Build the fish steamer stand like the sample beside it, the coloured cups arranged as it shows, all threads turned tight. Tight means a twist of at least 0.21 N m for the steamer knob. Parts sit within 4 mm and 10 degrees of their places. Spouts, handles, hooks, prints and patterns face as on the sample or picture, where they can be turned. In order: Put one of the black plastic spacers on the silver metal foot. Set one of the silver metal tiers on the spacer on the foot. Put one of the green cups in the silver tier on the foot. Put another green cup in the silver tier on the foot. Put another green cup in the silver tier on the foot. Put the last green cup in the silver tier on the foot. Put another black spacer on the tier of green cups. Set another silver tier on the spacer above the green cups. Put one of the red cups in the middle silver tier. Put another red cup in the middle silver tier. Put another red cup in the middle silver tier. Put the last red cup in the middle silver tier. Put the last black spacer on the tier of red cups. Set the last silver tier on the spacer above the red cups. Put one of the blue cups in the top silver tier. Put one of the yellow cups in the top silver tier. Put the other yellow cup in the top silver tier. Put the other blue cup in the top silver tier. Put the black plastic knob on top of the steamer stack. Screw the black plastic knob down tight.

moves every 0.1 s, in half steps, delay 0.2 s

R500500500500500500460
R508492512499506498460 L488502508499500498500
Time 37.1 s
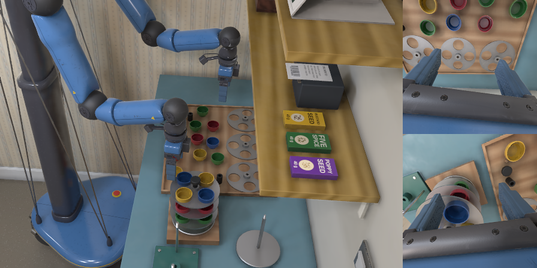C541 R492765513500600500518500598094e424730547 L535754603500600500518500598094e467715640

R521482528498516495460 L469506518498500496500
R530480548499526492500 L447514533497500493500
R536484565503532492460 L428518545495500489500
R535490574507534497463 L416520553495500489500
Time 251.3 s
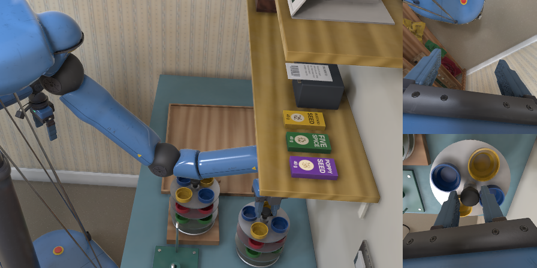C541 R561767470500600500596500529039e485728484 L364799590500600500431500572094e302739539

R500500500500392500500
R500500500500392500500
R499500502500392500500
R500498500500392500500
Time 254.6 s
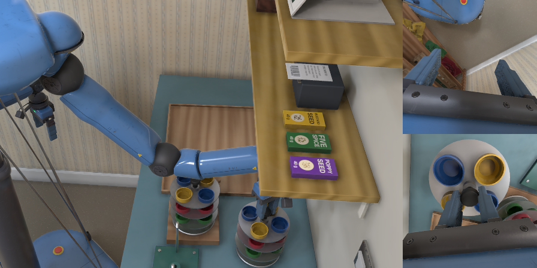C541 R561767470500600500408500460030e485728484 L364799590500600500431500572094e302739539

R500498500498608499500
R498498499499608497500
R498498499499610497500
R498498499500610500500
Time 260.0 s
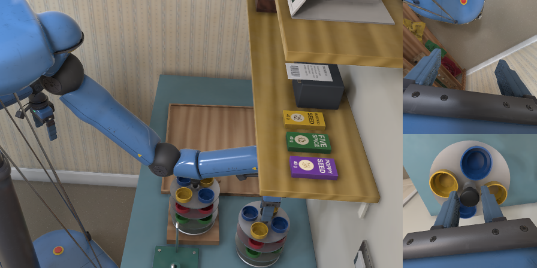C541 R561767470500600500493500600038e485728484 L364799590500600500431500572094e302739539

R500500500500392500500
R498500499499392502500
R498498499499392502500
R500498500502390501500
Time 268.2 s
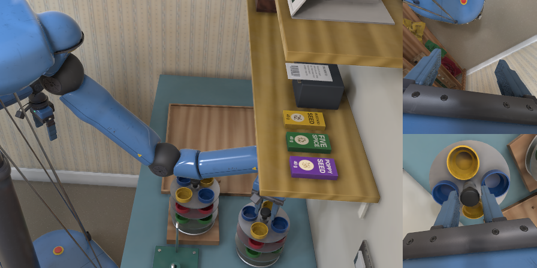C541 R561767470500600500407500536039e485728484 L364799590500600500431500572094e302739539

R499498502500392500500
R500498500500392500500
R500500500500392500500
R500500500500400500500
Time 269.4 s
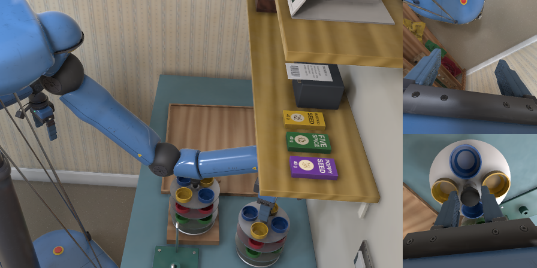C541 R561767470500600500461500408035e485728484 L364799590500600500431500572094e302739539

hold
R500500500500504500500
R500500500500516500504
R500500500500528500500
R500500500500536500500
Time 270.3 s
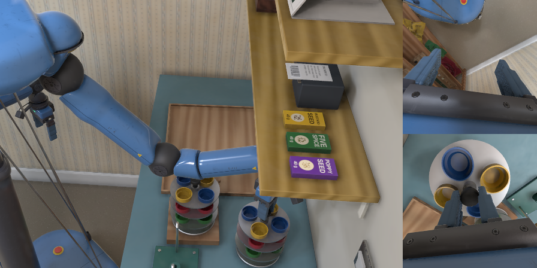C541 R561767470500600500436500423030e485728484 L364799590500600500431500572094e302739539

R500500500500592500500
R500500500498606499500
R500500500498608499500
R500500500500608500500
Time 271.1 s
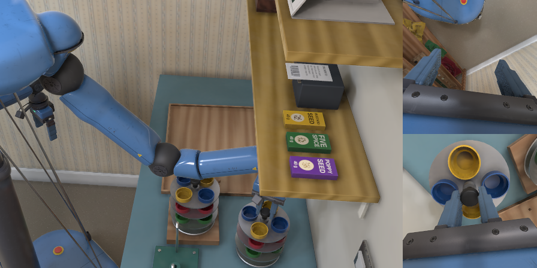C541 R561767470500600500413500550030e485728484 L364799590500600500431500572094e302739539

R500500500498610499500
R500500500498608499500
R500500500498608499500
R500500500498608499500
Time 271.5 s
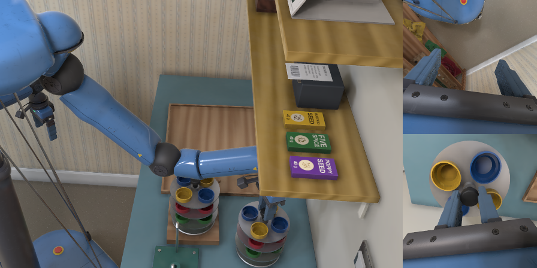C541 R561767470499600500469500595030e486728484 L364799590500600500431500572094e302739539

R500500500498608499500
R500500500498608499500
R500500500497610501500
R500500500499608502500
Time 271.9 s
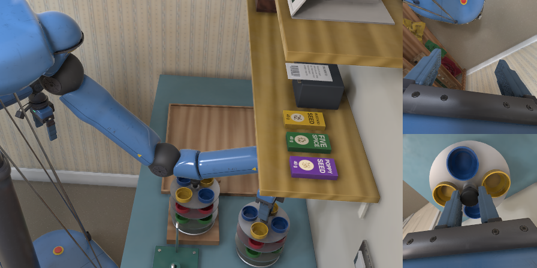C541 R561767470500600500557499582030e485728484 L364799590500600500431500572094e302739539

R500500500500608500500
R500500500500608500500
R500500500500608500500
R500500500498608499500
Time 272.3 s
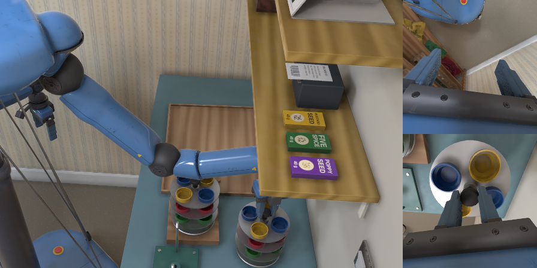C541 R561768470500600500599500513030e485728484 L364799590500600500431500572094e302739539

R500500500498608499500
R500500500500610500500
R500500500500610500500
R500500500500608500500
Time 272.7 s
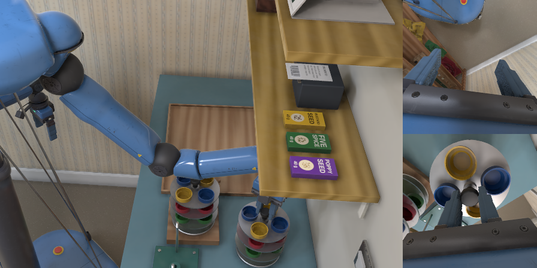C541 R561768470500600500577500436030e485728484 L364799590500600500431500572094e302739539

R500500500498600499500
R500500500498562499500
R500500500500522500500
hold
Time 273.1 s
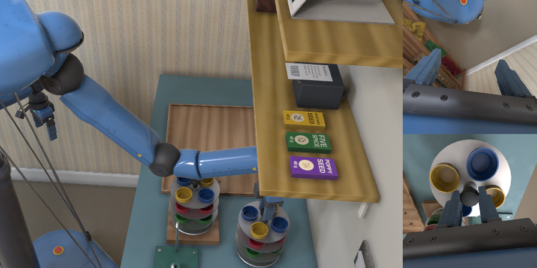C541 R561768470500600500512500401030e485728484 L364799590500600500431500572094e302739539

hold
hold
hold
hold
R500502500
hold
hold
R500502500500500500510
R500500500500500500508
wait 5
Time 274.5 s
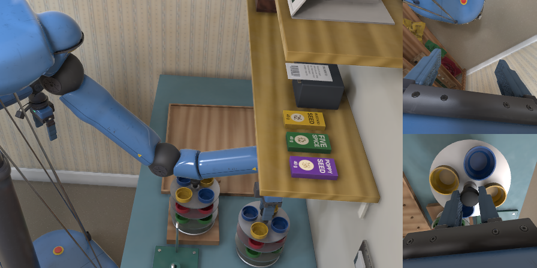C541 R561768470500600500507500400030e485728484 L364799590500600500431500572094e302739539

hold
R500500500500478500500
R500500500500440500500
R500498500500414500500
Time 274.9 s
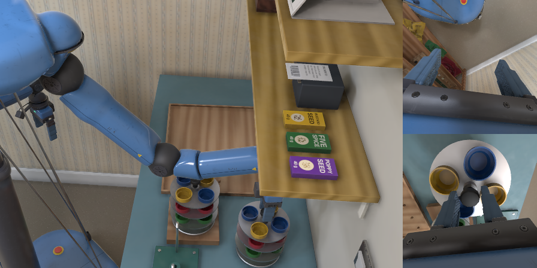C541 R561768470500600500510500400038e485728484 L364799590500600500431500572094e302739539

R499498502500406500500
R499500502500404500500
R500500500500404500500
R500498500500406500500
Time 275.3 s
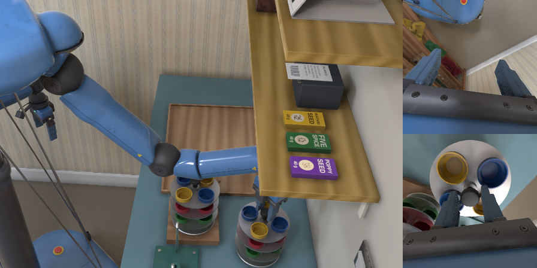C541 R561768470500600500567500426038e485728484 L364799590500600500431500572094e302739539

R498498499500406500500
R498500499502404501500
R500500500502404501500
R500500500500406500500
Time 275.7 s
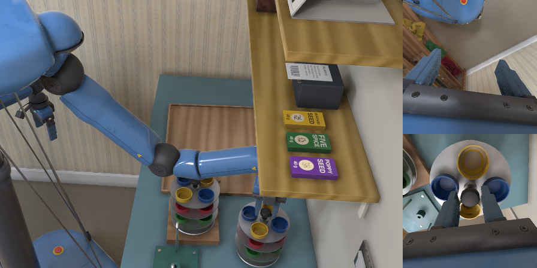C541 R561768470500600500599500490038e485729484 L364799590500600500431500572094e302739539

R500500500500404500500
R500500500500404500500
R500498500500406500500
R500500500500406500500
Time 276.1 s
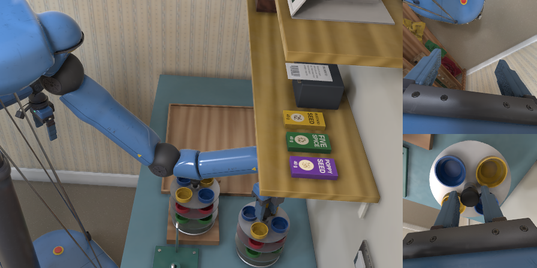C541 R561768470500600500581500559038e485729484 L364799590500600500431500572094e302739539

R500500500500404500500
R500500500500426500500
R500498500500466500500
hold
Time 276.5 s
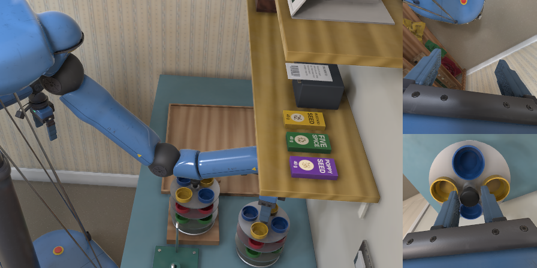C541 R561768470500600500530500596038e485729484 L364799590500600500431500572094e302739539

hold
R500500500500500500477
hold
hold
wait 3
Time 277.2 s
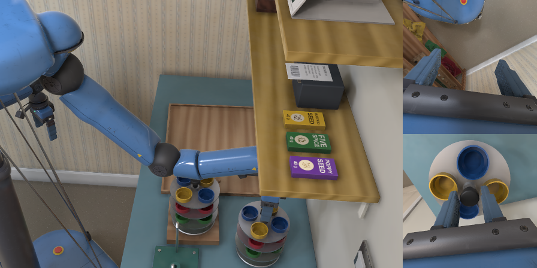C541 R561768470500600500515500599038e485729484 L364799590500600500431500572094e302739539

hold
hold
R499500502500520500500
R499500502500558500500
R499500502500582500500
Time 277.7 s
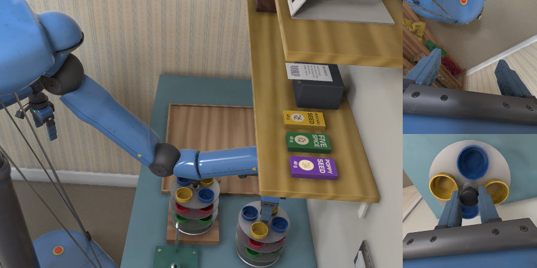C541 R561768470500600500515500599030e485729484 L364799590500600500431500572094e302739539

R500500500500588500500
R499500502500590500500
R499500502500590500500
R499500502500590500500
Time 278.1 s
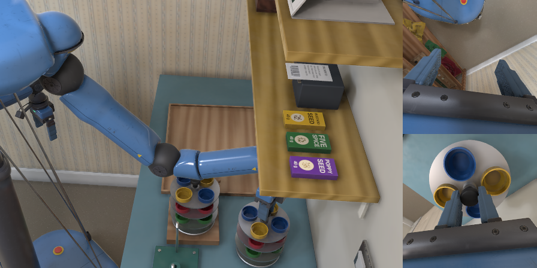C541 R561768470500600500564500577030e485728484 L364799590500600500431500572094e302739539

R499500502500590500500
R499500502500590500500
R499500502500590500500
R499500502500576500500
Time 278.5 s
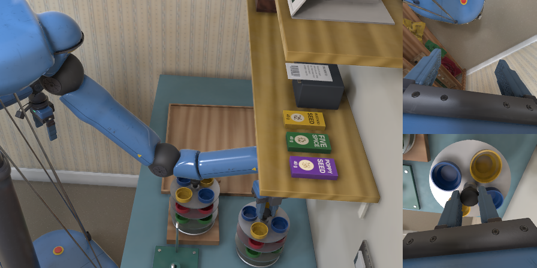C541 R561768470500600500598500519030e485729484 L364799590500600500431500572094e302739539

R499500502500552500500
R499500502500532500500
R499500502500518500500
R499500502500512500500
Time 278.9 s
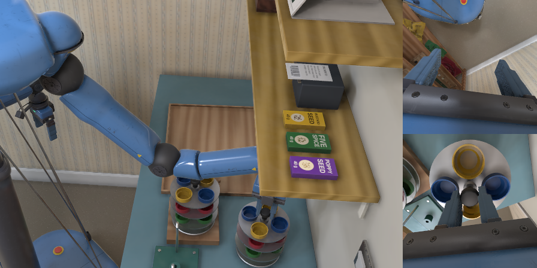C541 R561768470500600500593500464030e485729484 L364799590500600500431500572094e302739539

R499500502500512500500
R499500502500512500500
R499500502500510500500
R499500502500510500500
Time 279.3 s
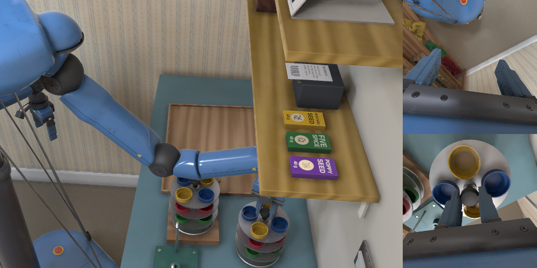C541 R561768470500600500589500454030e485729484 L364799590500600500431500572094e302739539

R500500500500512500500
R500500500500512500500
R499500502500510500500
R499500502500510500500
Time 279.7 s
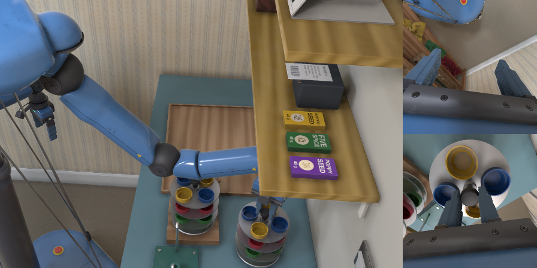C541 R561768470500600500585500447030e485729484 L364799590500600500431500572094e302739539

R499500502500512500500
R499500502500518500500
R500500500500526500500
R500498500500492500500
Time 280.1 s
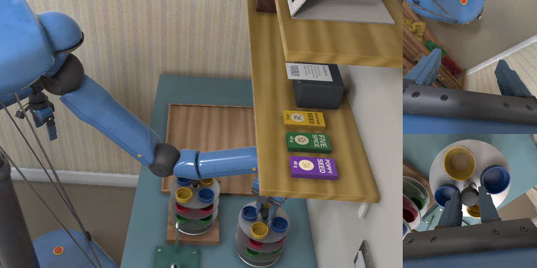C541 R561768470500600500580500440030e485729484 L364799590500600500431500572094e302739539

hold
hold
hold
hold
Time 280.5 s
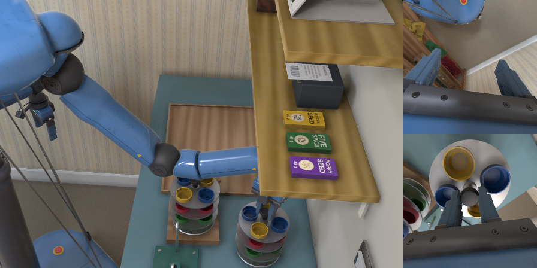C541 R561768470500600500580500440030e485729484 L364799590500600500431500572094e302739539

R499502502500510500500
R499504502500520500500
R500504500500524500500
R500504500500524500500
R500504500500526500500
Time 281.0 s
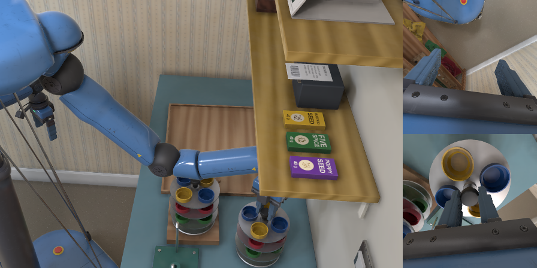C541 R561768470500600500576500435030e485729484 L364799590500600500431500572094e302739539

R500504500500526500500
R500504500500526500500
R500504500500528500500
R500504500500528500500
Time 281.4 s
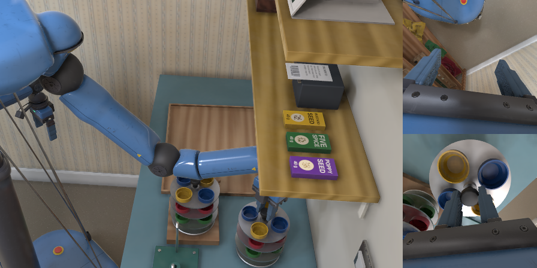C541 R561768470500600500564500423030e485729484 L364799590500600500431500572094e302739539

R500504500500526500500
hold
R498504499500508500500
hold
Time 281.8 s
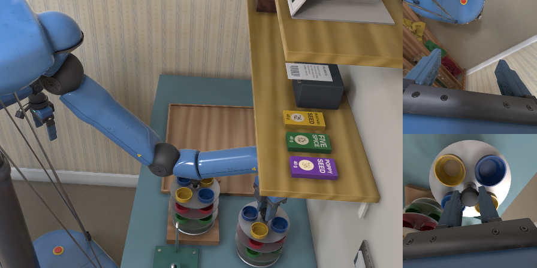C541 R561768470501600500549500413030e485729484 L364799590500600500431500572094e302739539

hold
R500500500500500500500
hold
hold
hold
R500500500500500500512
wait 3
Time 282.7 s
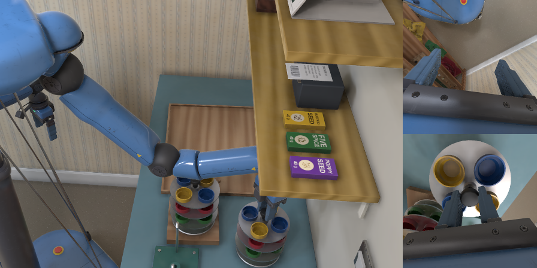C541 R561768470501600500547499412030e485729484 L364799590500600500431500572094e302739539

hold
hold
R500492500500502500540
R496476502499504497540
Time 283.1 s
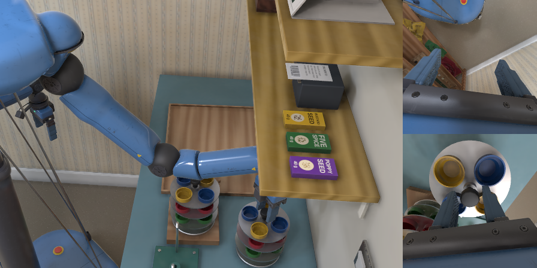C541 R561768470501600500547500412042e485729484 L364799590500600500431500572094e302739539

R494466506500502488538
R490468513500500477500
R485470521499500469500
R479474527500500465500
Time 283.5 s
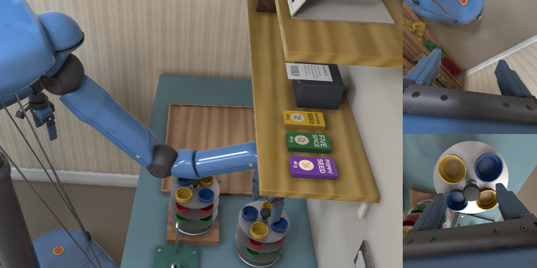C541 R561763471507600500546496411092e484730485 L364799590500600500431500572094e302739539

R470478536500500468500
R452488551500500472500
R440498562500500479500
R434506566500500488500
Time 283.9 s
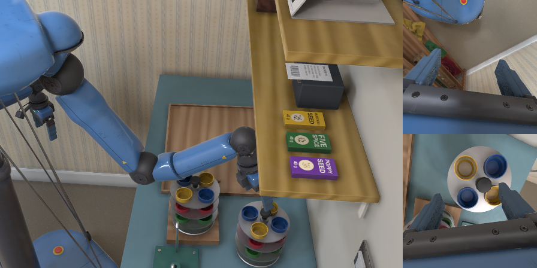C541 R555757478532595499544485411094e471741488 L364799590500600500431500572094e302739539

R438508559
R453510544
R472508528
R488504512
